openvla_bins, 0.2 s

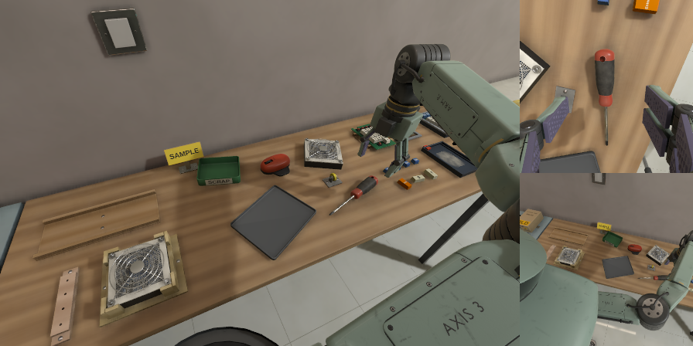R 309 -34 634, 0 72 70, 60 56 -58, 80. Base. Head -20 44. Camera 540, 0 -72 -70

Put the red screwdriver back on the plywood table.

done
